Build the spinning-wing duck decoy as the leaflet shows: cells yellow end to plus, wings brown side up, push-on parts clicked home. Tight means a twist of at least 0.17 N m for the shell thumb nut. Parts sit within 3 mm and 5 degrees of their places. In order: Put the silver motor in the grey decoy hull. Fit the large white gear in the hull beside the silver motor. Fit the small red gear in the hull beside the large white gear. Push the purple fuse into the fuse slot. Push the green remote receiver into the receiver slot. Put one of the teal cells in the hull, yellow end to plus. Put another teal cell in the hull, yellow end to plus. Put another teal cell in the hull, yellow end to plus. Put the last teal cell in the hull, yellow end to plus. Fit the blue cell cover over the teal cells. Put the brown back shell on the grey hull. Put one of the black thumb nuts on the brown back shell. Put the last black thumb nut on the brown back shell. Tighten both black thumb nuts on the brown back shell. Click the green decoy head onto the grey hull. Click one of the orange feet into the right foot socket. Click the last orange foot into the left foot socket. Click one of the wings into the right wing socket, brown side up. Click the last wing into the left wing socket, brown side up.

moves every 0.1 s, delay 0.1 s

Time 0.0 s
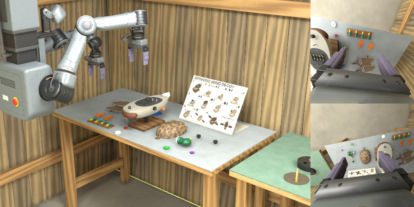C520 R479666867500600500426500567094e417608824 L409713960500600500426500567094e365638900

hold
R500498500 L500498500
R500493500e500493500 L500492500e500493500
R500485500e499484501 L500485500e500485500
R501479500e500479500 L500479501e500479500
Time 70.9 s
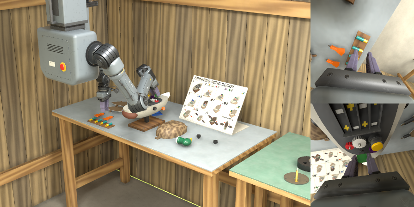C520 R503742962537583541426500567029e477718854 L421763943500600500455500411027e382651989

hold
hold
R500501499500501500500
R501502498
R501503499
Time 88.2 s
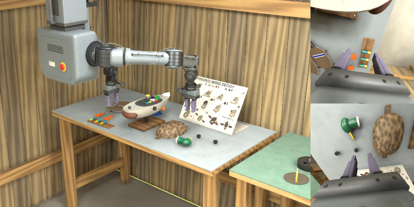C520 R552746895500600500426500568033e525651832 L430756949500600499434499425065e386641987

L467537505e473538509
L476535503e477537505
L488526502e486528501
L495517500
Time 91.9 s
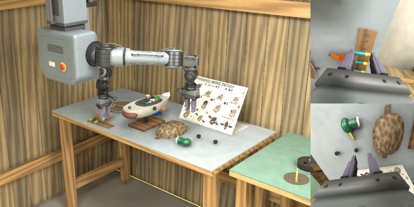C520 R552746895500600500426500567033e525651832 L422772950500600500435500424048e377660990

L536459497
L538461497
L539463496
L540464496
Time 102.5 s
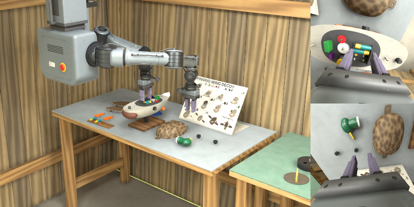C520 R552746895500600500426500567033e525652832 L486742944500600500433500425053e420644958

L495481501
L486486504
L473495507
L461504510
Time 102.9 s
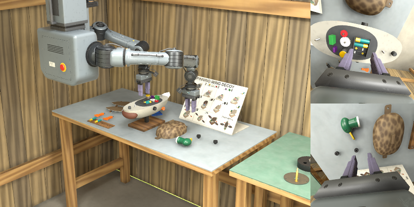C520 R552746895500600500426500567033e525652832 L482736945500600500433500425053e417640962

L454511512500500500512
L453515512
L455517512
L455518512500499501500
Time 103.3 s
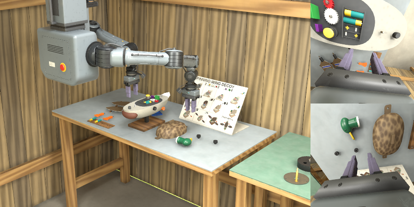C520 R552746895500600500426500567033e525652832 L462741950500600500434500425059e403640976

L454519512
L455520511
L456521512500499500500
L456521512e466507516
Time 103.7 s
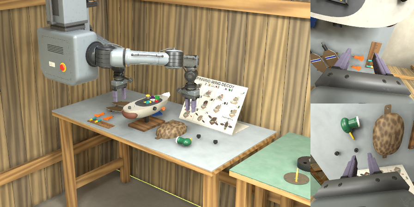C520 R552746895500600500426500567033e525652832 L442750955500600500434500425065e389643986

L455521511e467507513
L456522511e465509512
L456523511e465509510
L456522512500499500500e462512508
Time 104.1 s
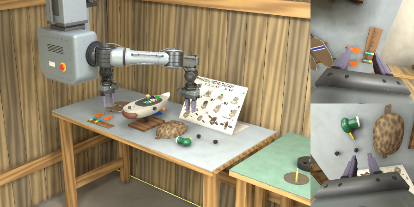C520 R552746894500600500426500568033e525652832 L422759961500600500435500424065e373647992

L458523512e455520507
L457525511e453522504
L464522509e459519501
L476517506e470516499
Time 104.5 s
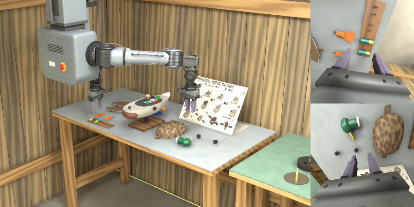C520 R552746895500600500426500567033e525651832 L402771966500600500436500424065e350657995

L487510504
L494504502
hold
hold
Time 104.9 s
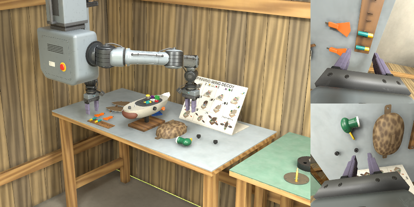C520 R552746895500600500426500568033e525651832 L398774967500600500436500424065e346659995

hold
L501513499
L502526499500501501500
L501524498
L500515500
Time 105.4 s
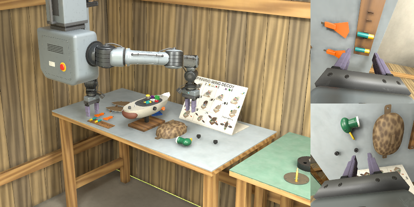C520 R552746895500600500426500567033e525651832 L398779967499600500435500424065e348662994

L499508501
L500504500
hold
hold
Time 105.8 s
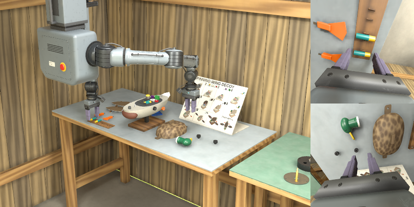C520 R552746895500600500426500567033e525651832 L398784967499600500435500424065e350665994

L501500500500500499460
L501500500500500500460
L500500500500500500460
hold
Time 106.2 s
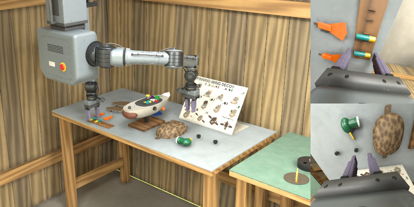C520 R552746895500600500426500567033e525651832 L398784967499600500435500424065e349665994

L499500500500500500460
L499500500500500500490
L500500500500500500490
L500500500500500500490
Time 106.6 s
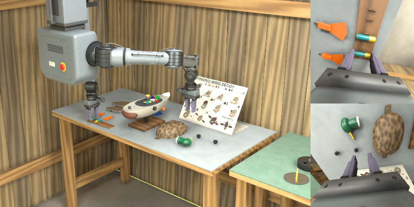C520 R552746895500600500426500568033e525651832 L398784967500600500435500424048e349665994

hold
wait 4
L500496500
L501491500
L508485499500497500500
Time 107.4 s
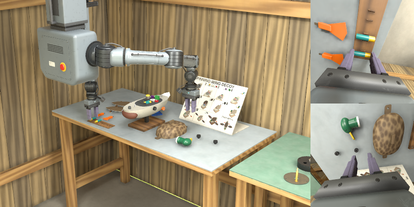C520 R552746895500600500426500567033e525651832 L399782967500600500435500424048e349664994

L517480497500492500500
L525475495500482500500
L530472494500472500500
L530474494500468501500
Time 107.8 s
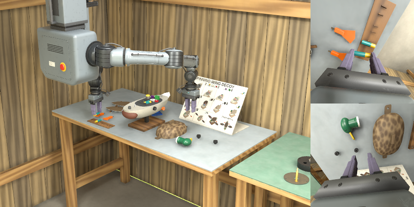C520 R552746895500600500426500568033e525651832 L409771965500600500457500409048e354661994

L528477494499467501500e522494499
L527479495500466500500e522494498
L526481496500466500500e519495498
L525482495500467500500
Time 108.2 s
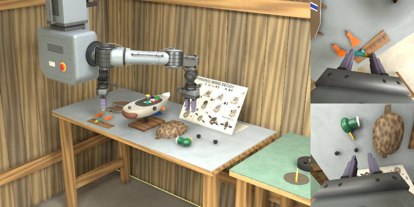C520 R552746895500600500426500567033e525651832 L419763963500600500501500400048e362659994

L524482495500467500500
L524483495500467500500
L524484495500467500500e522488496
L524484495500467500500e524485495
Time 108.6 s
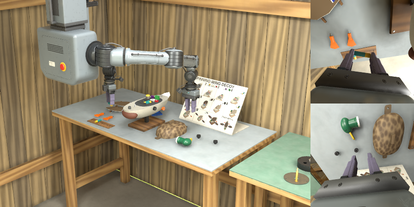C520 R552746895500600500426500567033e525651832 L432754960500600499555500417048e372656992

L524485496501467500500e524483494
L523486495500466500500e523485493
L524485495500466500500e523485492
L525485495500467500500e522487491
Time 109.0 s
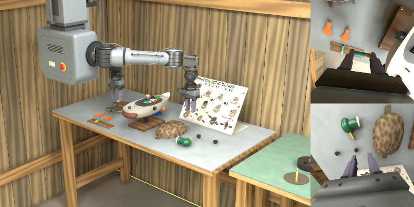C520 R552746895500600500426500568033e525651832 L441748958500600500586500450048e380651990

L525486494500467500500e522489491
L527487494500467500500e523487489
L526488493500467500500e524483486
L529487493500467500500e525483484
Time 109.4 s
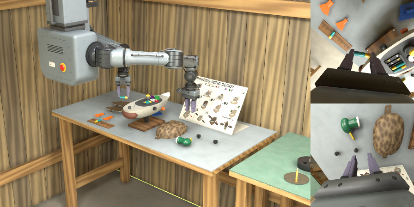C520 R552746895500600500426500567033e525652832 L454742955500600499600500505048e393643984

L530489494500466500500e524488484
L532490492500466500500e524495483
L535493491501467500500e529495476
L539500488501469500500e531502473
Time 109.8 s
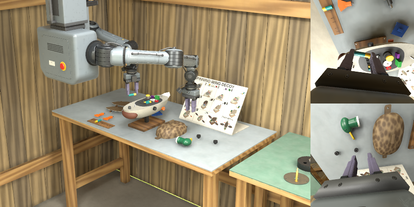C520 R552746895500600500426500567033e525651832 L468738952499600500584501554048e405640975

L542505488500472499500e531510470
L532511490500483499500
L519512493
L508509497
